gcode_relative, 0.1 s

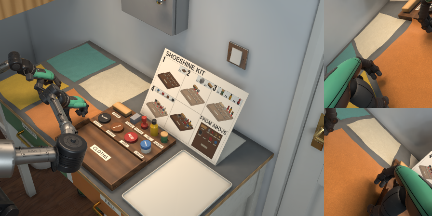R 524 54 40, 1 0 -100, 99 16 1, 48, tips 15 16 124, 24 78 125, 6 79 125, -10 40 66, -22 39 59. L 520 254 51, -1 -1 -100, -99 15 1, 48, tips 15 -15 124, 24 -78 125, 6 -78 125, -10 -40 66, -21 -39 59. Base. Camera -69 -1127 1172, 51 57 -65, 74 -67 1

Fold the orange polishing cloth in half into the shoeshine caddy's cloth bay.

T1 G91 G1 X0.0 Y0.4 Z-2.3 A0.0 B0.0 C0.0 S47.8
T2 G91 G1 X-0.1 Y-0.8 Z-5.1 A0.0 B0.0 C0.0 S48.1
